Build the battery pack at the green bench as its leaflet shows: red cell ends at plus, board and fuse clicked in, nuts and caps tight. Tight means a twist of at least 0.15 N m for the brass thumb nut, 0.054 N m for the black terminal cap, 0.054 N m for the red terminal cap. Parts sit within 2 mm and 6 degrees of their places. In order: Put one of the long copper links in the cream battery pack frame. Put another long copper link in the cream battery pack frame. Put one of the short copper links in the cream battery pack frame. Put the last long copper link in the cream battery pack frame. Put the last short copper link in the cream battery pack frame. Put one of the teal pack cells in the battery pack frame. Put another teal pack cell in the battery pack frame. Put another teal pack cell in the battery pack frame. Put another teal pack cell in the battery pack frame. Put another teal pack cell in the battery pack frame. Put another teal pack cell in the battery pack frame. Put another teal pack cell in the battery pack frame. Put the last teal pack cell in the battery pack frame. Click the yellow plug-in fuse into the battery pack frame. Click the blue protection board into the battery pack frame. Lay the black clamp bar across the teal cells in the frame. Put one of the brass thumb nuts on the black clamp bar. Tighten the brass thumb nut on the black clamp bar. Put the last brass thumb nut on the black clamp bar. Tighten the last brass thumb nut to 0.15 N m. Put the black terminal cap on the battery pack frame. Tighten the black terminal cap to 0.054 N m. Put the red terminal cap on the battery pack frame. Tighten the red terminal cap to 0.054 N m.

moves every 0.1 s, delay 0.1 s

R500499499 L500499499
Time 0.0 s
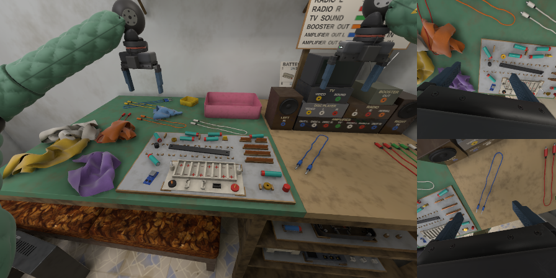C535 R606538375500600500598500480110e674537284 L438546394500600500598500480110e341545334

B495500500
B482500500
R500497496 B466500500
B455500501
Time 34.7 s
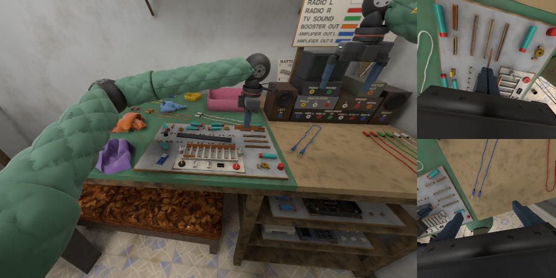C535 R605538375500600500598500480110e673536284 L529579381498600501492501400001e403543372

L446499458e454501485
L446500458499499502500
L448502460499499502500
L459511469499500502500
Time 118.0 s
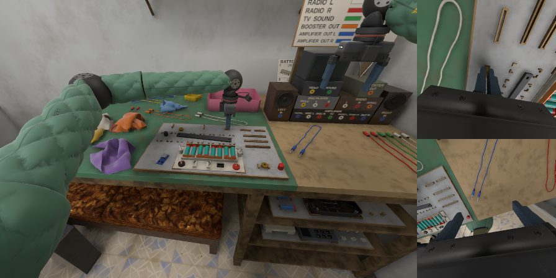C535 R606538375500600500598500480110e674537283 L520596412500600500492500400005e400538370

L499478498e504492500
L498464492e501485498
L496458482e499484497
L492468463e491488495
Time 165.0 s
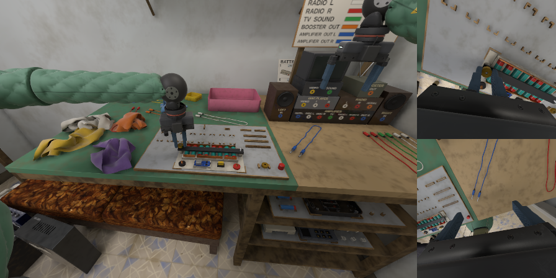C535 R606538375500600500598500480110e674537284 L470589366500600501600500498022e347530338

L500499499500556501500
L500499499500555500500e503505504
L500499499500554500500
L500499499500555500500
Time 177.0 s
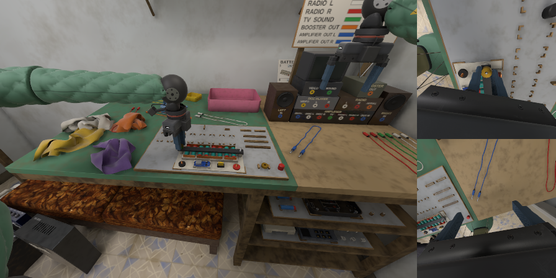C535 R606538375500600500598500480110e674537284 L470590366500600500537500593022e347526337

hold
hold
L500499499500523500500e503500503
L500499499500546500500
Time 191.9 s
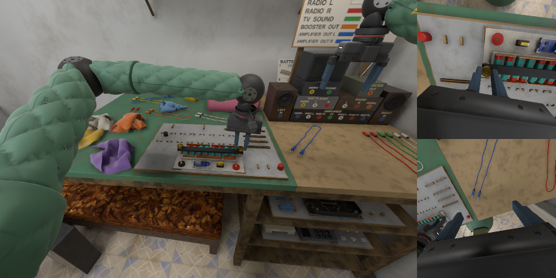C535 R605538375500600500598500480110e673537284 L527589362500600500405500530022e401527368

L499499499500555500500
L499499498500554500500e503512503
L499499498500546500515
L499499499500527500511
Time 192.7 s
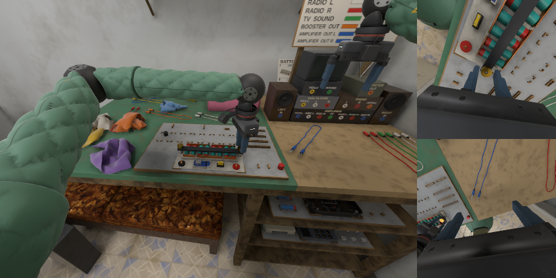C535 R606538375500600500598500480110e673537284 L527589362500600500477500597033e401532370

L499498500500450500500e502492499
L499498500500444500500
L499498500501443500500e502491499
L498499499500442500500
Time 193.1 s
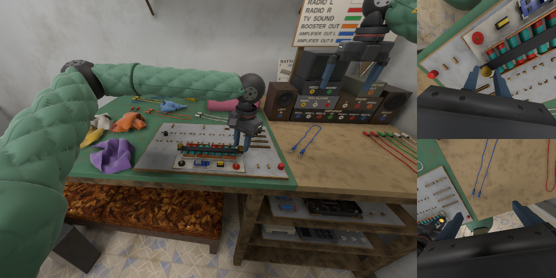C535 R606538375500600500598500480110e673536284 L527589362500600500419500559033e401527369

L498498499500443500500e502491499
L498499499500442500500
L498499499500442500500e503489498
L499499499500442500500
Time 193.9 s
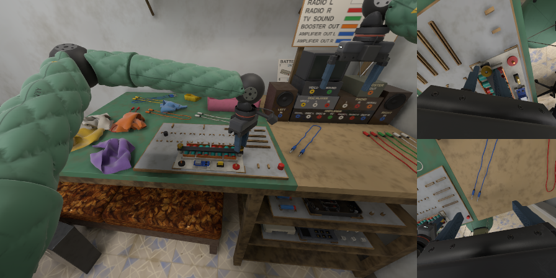C535 R606538375500600500598500480110e673536284 L526589362500600500451500413033e401516366

L499498499500443499500e504487497
L500499498500442499500
L499498498500442500500e506487497
L499499499500443500500
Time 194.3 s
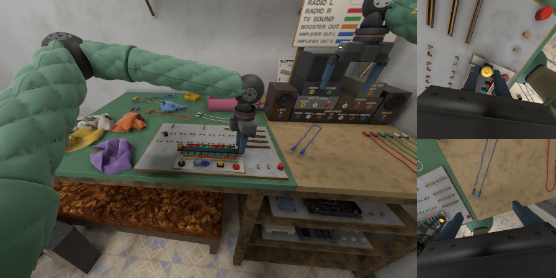C535 R606538375500600500598500480110e673537284 L526589362500600500523500403033e402512364

L499498499500442500500e506486496
L499499498500442499500
L499498499500443500500e507485496
L500499499500442500500
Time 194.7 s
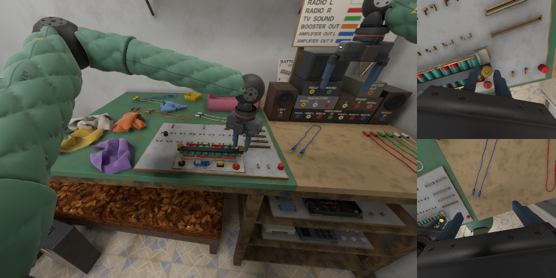C535 R606538375500600500598500480110e673536284 L526589362500600500592500461033e404502361

L500498499500442500500e510483495
L499499499500442499500
L499497500500441499500e509482493
L499498500500442500500
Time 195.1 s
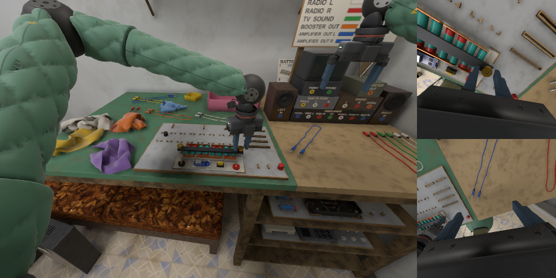C535 R606538375500600500598500480110e673537284 L527589362500600500594500534033e406496359

L500499500500451500467e512484494
L500499499500474500500
hold
hold
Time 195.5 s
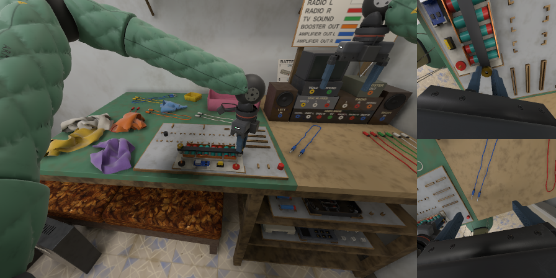C535 R606538375500600500598500480110e673537284 L527589362500600500554500584022e409488355

hold
L498498499
hold
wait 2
L498498499500523500500
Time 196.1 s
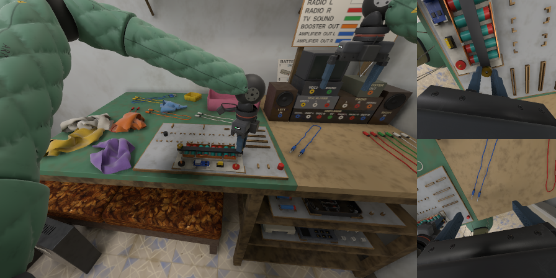C535 R605538375500600500598500480110e673536284 L527589362500600500553500585022e409488355

L498498499500547500500e496525513
L498498499500557500500
L498498499500557500500e496524512
L498498499500558500500
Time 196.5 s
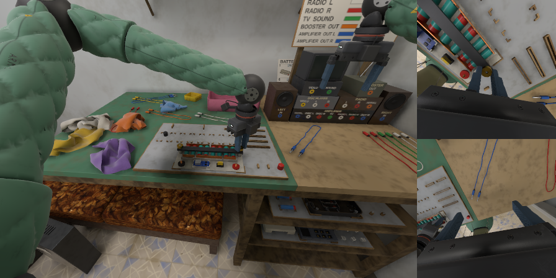C535 R605538375500600500598500480110e673536284 L527589362500600500593500536022e405497359

L498498498500558500500e497524510
L498498499500557500500
L498498499500558500500e498522509
L498498499500558500500
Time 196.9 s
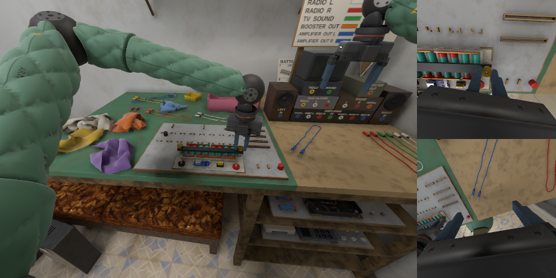C535 R605538375500600500598500480110e673537284 L526589362500600500593500463022e403504362

L498498499500558500500e500520508
L498498500500557500500
L498498500500557500500e501518506
L499498500500558500500
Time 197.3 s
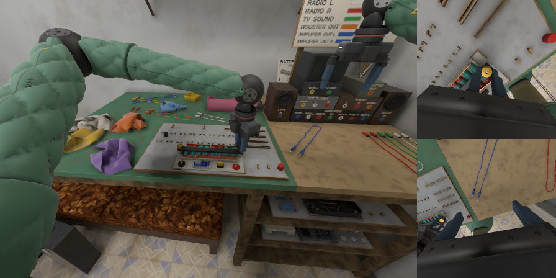C535 R605538375500600500598500480110e673537284 L526589362500600500523500403022e401513365

L499498499500557500500e502518506
L499498499500558500500
L499498499501557500500e502518506
L499498499501557500500
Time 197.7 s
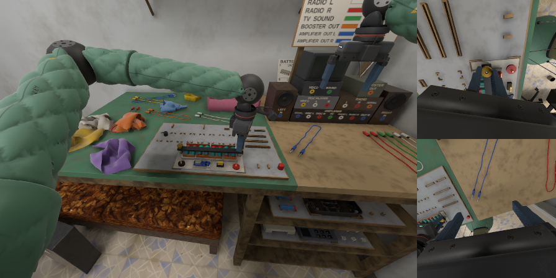C535 R605538375500600500598500480110e673536284 L526589362500600500443500418022e401519366

L499498499500558500500e503516505
L499498499500557500500
L499498499500557500500e503514504
L499498499500558500500
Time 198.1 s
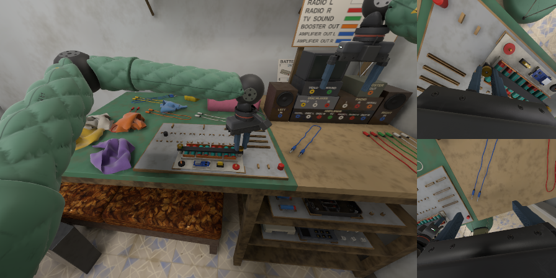C535 R605538375500600500598500480110e673537284 L526589362500600500401500487022e401525368

L499498499500558500500e504514504
L499498499500558500500
L499498498501557500500e504514504
L499498498501558500500
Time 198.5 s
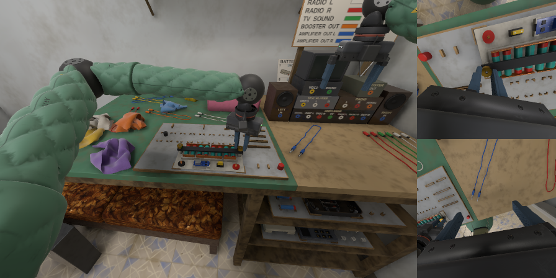C535 R605538375500600500598500480110e673536284 L527589362500600500425500566022e401530369

L499498498500554501515e503513504
L498498499500534501511
L498498499500513500500
hold
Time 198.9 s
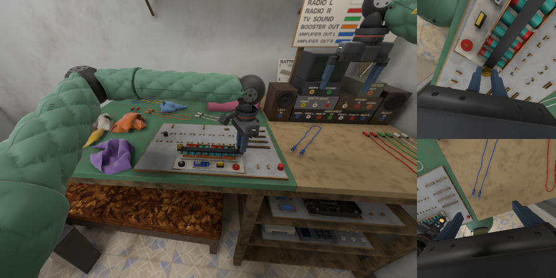C535 R605538375500600500598500480110e673537284 L527590362500600500477500597031e401533370

L499499499500496500500
L500499499500476500500e504496500
L500499500500455500500
L499498500500445500500e502492499
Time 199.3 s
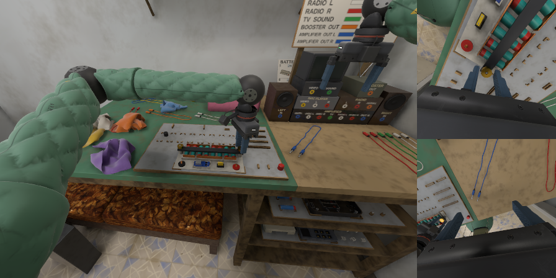C535 R606538375500600500598500480110e673537284 L527589362500600500457500590033e401531369

L498498500500442500500
L498498499500443500500e502492499
L498499499500443500500
L499498499500442500500e503491499
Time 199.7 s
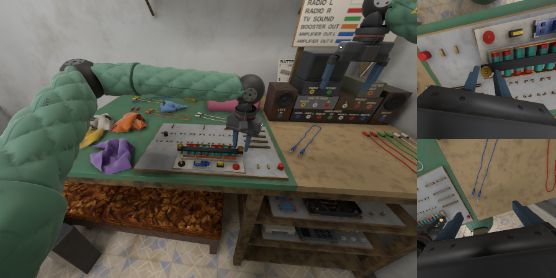C535 R606538375500600500598500480110e673537284 L526589362500600500407500538033e401527369

L499499499500443500500
L499499499501443500500e503489498
L498498499501442500500
L498498499500443500500e503490498
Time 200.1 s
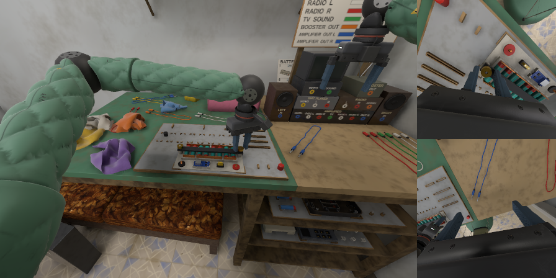C535 R606538375500600500598500480110e673537284 L526589362500600501416500446033e401520367

L499498499500443499500
L499499499500442499500e504489498
L499499499500442500500
L499498498500443500500e505487497
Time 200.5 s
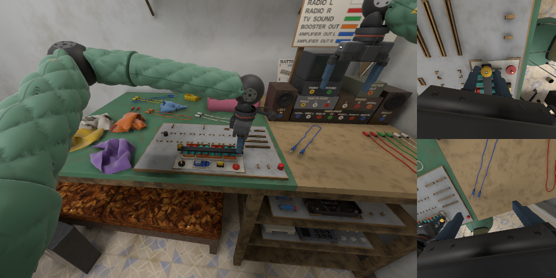C535 R606538375500600500598500480110e674537284 L526589362500600500485500401033e402514365

L499498498500443500500
L499498499500442499500e505488497
L499499499500443499500
L499498499500443500500e506487497
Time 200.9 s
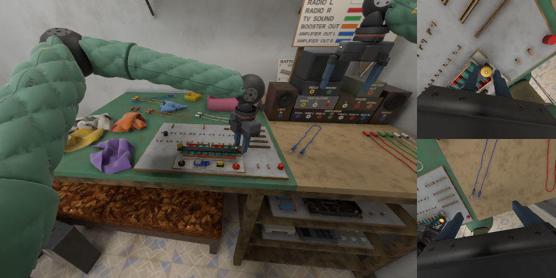C535 R606538375500600500598500480110e673537284 L526589362500600501564500423033e403508363

L499499499500443500500e508485496
L500498499500442500500e508483495
L500499499500442499500
L500498499500442499500e508484495
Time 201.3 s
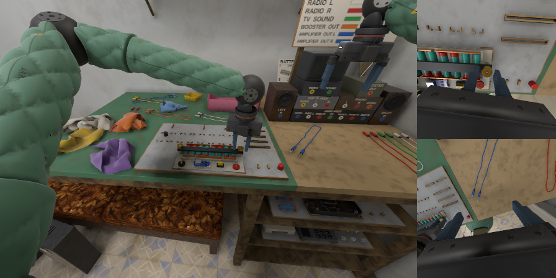C535 R606538375500600500598500480110e673537284 L527589362500600500600500496033e405500360

L499498500500443500500
L499498499500443500500e511482493
L499499499500446500467
L500498500500465499500
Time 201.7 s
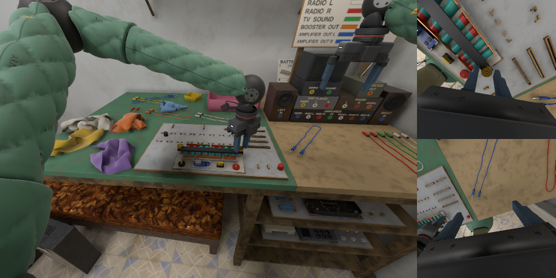C535 R606538375500600500598500480110e673537284 L527589362500600500570500572033e408491357

L499498500
hold
hold
hold
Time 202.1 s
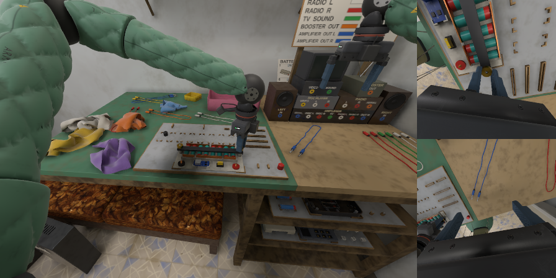C535 R605538375500600500598500480110e673536284 L527589362500600500553500585022e408490356

L498498499501524500500e502511507
L498498499501547500500
L498498499500556500500e497525512
L498498499500558500500
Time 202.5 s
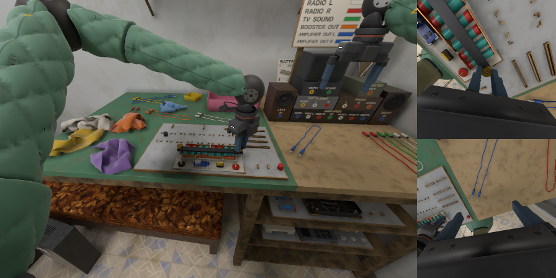C535 R605538375500600500598500480110e673537284 L526589362500600500584500554022e406493358

L498498498500557500500e498525511
L498498499500558500500
L498498499500557500500e499522509
L498499499500557501500
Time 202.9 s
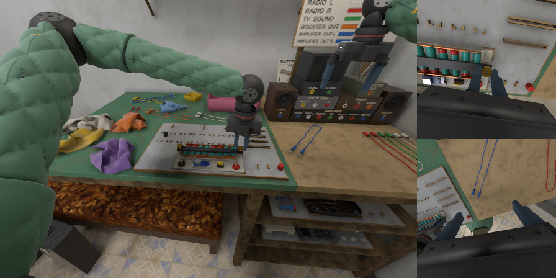C535 R605538375500600500598500480110e673537284 L526589362500600500593500463022e403504362

L499499499500557500500e500520508
L499498499500558500500
L499498499500558500500e500521508
L499498500500558500500
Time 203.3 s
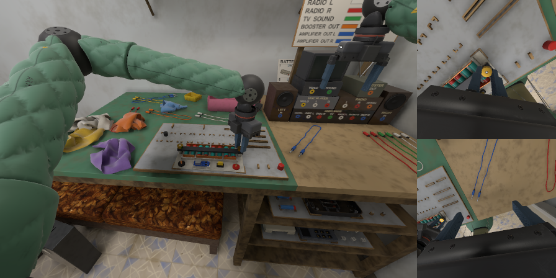C535 R606538375500600500598500480110e673537284 L526589362500600500543500410022e402510364

L499499500500557500500e500520507
L499499500500558500500
L499498500500558500500e501516505
L499498499500557500500
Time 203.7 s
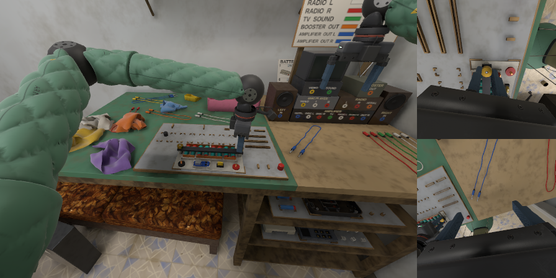C535 R606538375500600500598500480110e673537284 L526589362500600500452500412022e401518366

L499498499500557500500e502516505
L499498499500557500500
L500499499500557500500e502516505
L500499499500557500500
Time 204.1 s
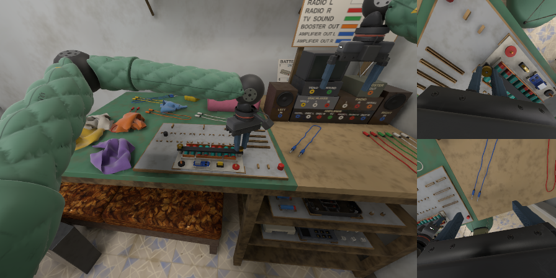C535 R605538375500600500598500480110e673537284 L526589362500600500406500466022e401522367

L499498499500559500500e502515504
L499498499500559500500
L499499499500557500500e503514504
L499498498500557500500
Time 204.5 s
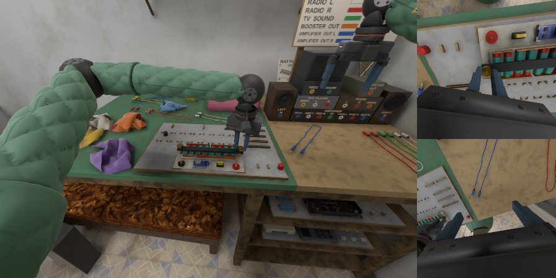C535 R605538375500600500598500480110e673536284 L527589362500600500419500558022e401529369

L499499498500558500500e503512503
L499499499500553500515
L499499499500534500511
L499498499500512500500
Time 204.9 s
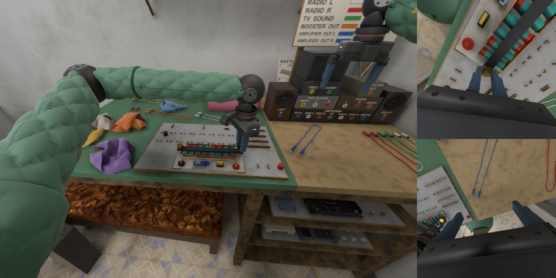C535 R605538375500600500598500480110e673536284 L527589362500600500476500597022e401532370

L499498499500502500500
hold
hold
hold
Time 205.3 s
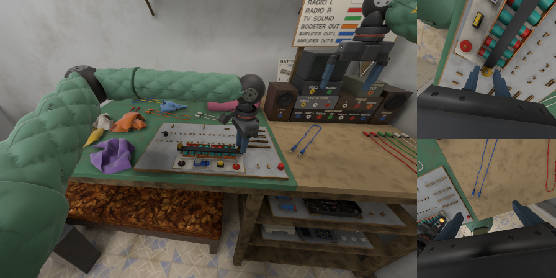C535 R606538375500600500598500480110e673536284 L527589362500600500478500597033e401532370

hold
L499499499500496500500
L498499500500477500500
L498499500500456500500e502496500
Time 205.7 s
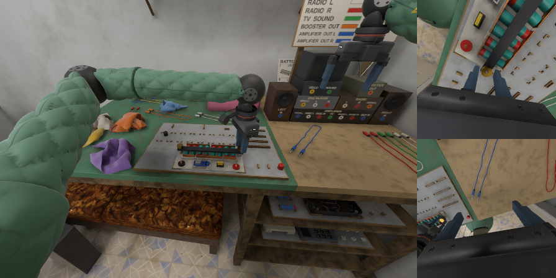C535 R606538375500600500598500480110e673537284 L527589362500600500465500594033e401532370

L499499500500444500500e502490499
L499498499500441500500
L499498499500442500500e502493499
L498499500500443500500
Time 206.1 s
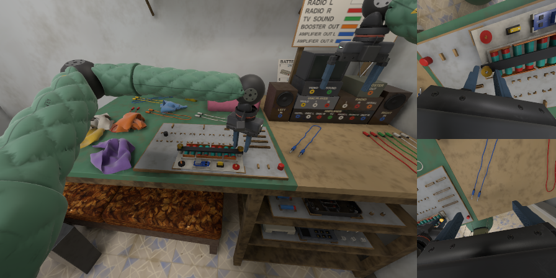C535 R606538375500600500598500480110e673537284 L527589362500600500407500538033e401527369

L498498500500442500500e502492499
L498498499500442500500e502489498
L499499499501443500500
L499499499501442500500e503491499
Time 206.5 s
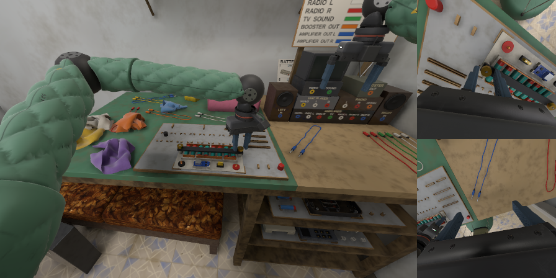C535 R606538375500600500598500480110e673537284 L526589362500600500410500455033e401522367

L499498499500442500500
L498498498500442499500e503490498
L498499498500442499500
L499498499500443500500e504487497
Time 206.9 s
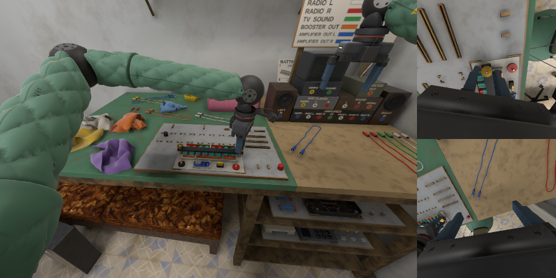C535 R606538375500600500598500480110e673537284 L526590362500600500464501407033e401518366

L499498499500442500500
L500498498500443500500e505489498
L499499498500442499500e505488497
L499499499500443499500
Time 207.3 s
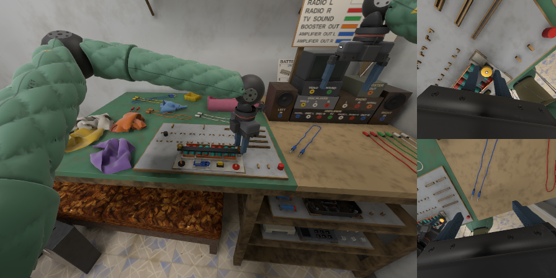C535 R606538375500600500598500480110e673537284 L526589362500600500555500416033e402510364

L499498499500442500500e506487497
L500498499500442500500e508486497
L500498499500443500500e508484496
L500499499500442499500
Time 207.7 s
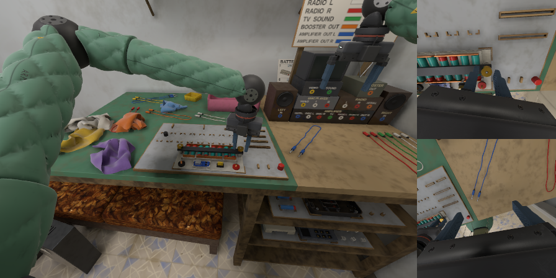C535 R606538375500600500598500480110e673537284 L527589362500600500597500475033e404504362

L499498499500442499500e508483494
L499499499500442500500
L499498500500443500500e510483494
L499499500500447500467
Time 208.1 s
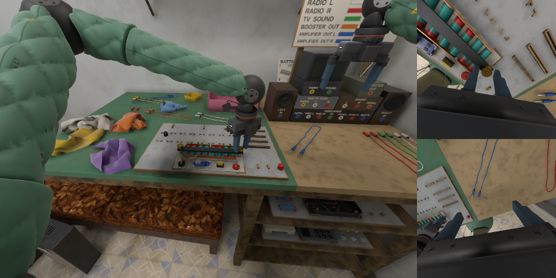C535 R606538375500600500598500480110e673537284 L527589362500600500582500557033e406496359

L499498500500466499500
hold
L499499499500498500500
hold
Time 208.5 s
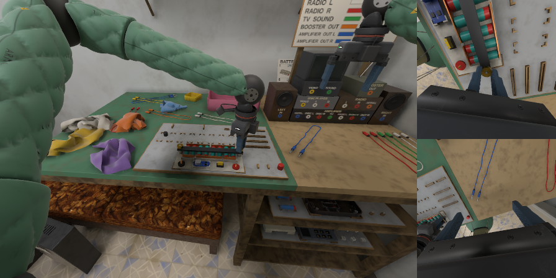C535 R605538375500600500598500480110e673537284 L527589362500600500553500585022e407491357

hold
hold
L499499499500524500500e500512507
L499499499500547500500
L498499499500557500500e495526512
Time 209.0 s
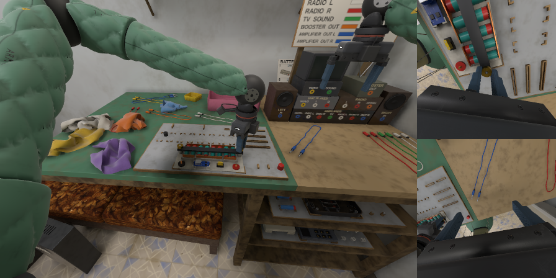C535 R606538375500600500598500480110e673537284 L527590362500600500571500571022e407494358

L498499499500558500500
L498499499500559500500e497525511
L498499499500559500500
L498499499500558500500e498523509
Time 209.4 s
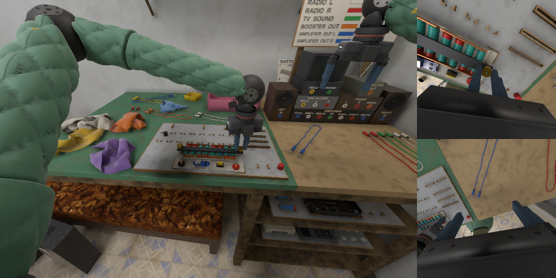C535 R605538375500600500598500480110e673537284 L526589362500600500600500495022e404503362

L498499499500558500500
L498499499500559500500e499521508
L498499499500557500500
L498499499500558500500e501519507
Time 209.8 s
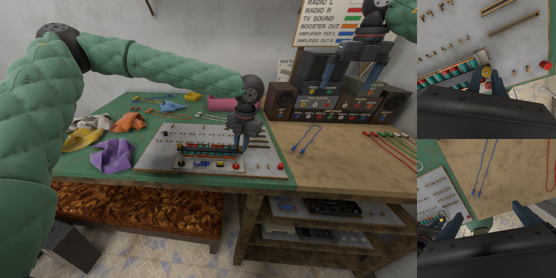C535 R605538375500600500598500480110e673536284 L526589362500600500562500421022e402510364

L498499499500558500500
L498499500500558501500e501520507
L499499500500557501500
L499499499500557500500e502517506
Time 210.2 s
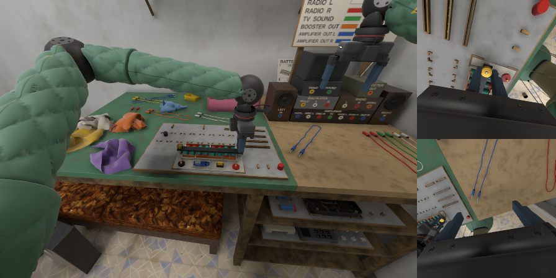C535 R605538375500600500598500480110e673537284 L526589362500600500483500402022e401517366

L499499499500558500500
L499499499500558500500e502517505
L499499499500558500500
L499499499500557500500e503517505
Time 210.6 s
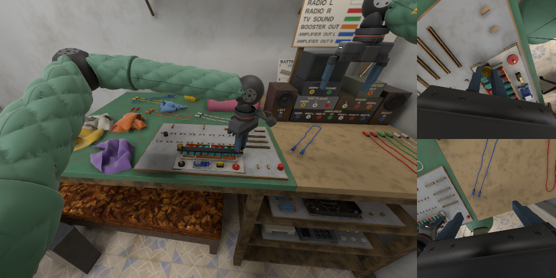C535 R606538375500600500598500480110e673537284 L526590362500600500420500440022e401521367

L499499499500559500500
L499499499500558500500e503514504
L499499499500557500500
L500499499500558500500e503514504
